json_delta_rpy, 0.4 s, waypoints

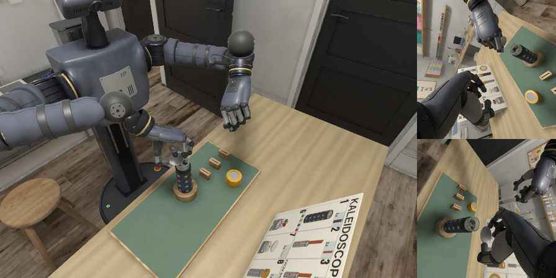R 522 -95 212, 36 -14 -92, 36 93 0, 23, tips 16 20 106, 16 74 108, 7 44 71, -10 41 62, -21 39 57. L 602 81 276, 41 7 -91, -17 98 0, 10, tips 17 -29 107, 17 -65 108, 7 -43 74, -10 -40 66, -22 -39 59. Camera 869 -360 730, -47 54 -70, 75 66 1

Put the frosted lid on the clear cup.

{"right": {"position": {"x": -6.7, "y": 28.7, "z": -26.0}, "rotation": {"roll": 0.2, "pitch": 0.0, "yaw": 0.0}, "grip": 0.23, "thumb": {"thumb_x": -0.1, "thumb_y": 0.7, "thumb_z": -0.4}, "index": {"index_x": 0.0, "index_y": -1.6, "index_z": -0.4}, "middle": {"middle_x": 0.0, "middle_y": 0.0, "middle_z": 0.5}, "ring": {"ring_x": 0.6, "ring_y": -0.6, "ring_z": 1.6}, "little": {"little_x": 0.4, "little_y": -0.1, "little_z": 0.4}}, "left": {"position": {"x": 0.6, "y": 0.3, "z": -0.7}, "thumb": {"thumb_x": 0.0, "thumb_y": -0.1, "thumb_z": 0.0}, "index": {"index_x": 0.0, "index_y": -0.6, "index_z": 0.3}, "middle": {"middle_x": 0.0, "middle_y": -0.2, "middle_z": -0.6}, "ring": {"ring_x": -0.1, "ring_y": 0.0, "ring_z": 0.1}, "little": {"little_x": 0.4, "little_y": 0.2, "little_z": -0.8}}}
